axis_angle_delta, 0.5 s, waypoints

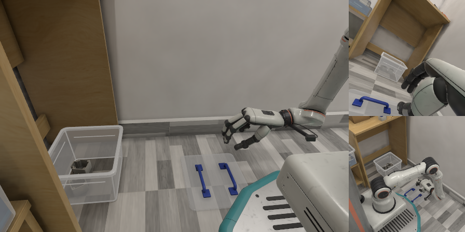R 526 91 175, 3 58 -82, 24 79 57, 35, tips 21 39 177, 33 94 178, 9 95 178, -14 57 94, -31 56 85. Camera -37 403 683, 83 -11 -55, -12 -99 3

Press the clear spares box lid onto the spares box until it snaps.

position: -2.7 -3.1 -10.6; rotation: -0.55 -0.33 0.77 16.2; gripper: 3.4; thumb: 0.0 0.0 0.0; index: 0.1 0.0 0.0; middle: 0.0 0.0 0.0; little: 0.0 0.0 0.0
